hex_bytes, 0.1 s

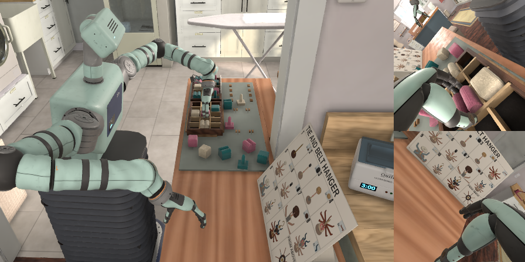R -53 705 589, 0 100 0, 100 0 -8, 81, tips 13 -10 103, 18 89 104, 3 90 105. L 20 796 1301, 0 100 0, 5 0 100, 48, tips 12 -9 104, 18 -69 105, 4 -70 105. Base. Camera 849, -1 57 82, 100 3 0

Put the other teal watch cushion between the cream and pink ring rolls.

8008008008008008000008008008008008008008008008008008017D680080080065A800800800800800800800800800800800800
